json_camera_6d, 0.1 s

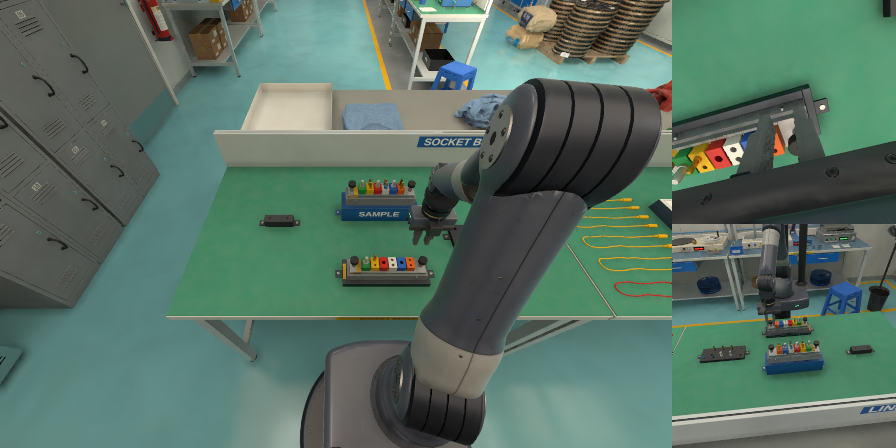R 244 46 728, -1 63 77, 100 1 0, 21. Base. Head 0 52. Camera 713, 0 -62 -78
{"arm": {"position": [0.244, 0.046, 0.728], "rotation": [0.002, -0.775, 0.632, 1.000, 0.007, 0.005], "gripper": 0.021}, "base": [0.000, 0.000, 0.000], "head": [0.001, 0.900]}

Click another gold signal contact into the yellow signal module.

{"arm": {"position": [0.293, 0.037, 0.744], "rotation": [0.003, -0.776, 0.630, 1.000, 0.003, 0.000], "gripper": 0.021}, "base": [0.000, 0.000, 0.000], "head": [0.001, 0.900]}
